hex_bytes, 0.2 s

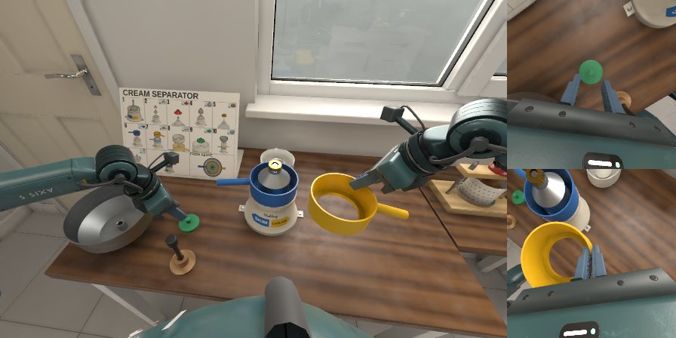R 228 322 310, -34 87 37, 74 0 67, 5. L -202 449 331, 25 94 21, 62 1 -78, 38. Base. Camera 532, 0 67 74, 100 0 0

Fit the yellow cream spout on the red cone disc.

A3C7E075F81D7F67CDFFF800800800800800800A7B800800800
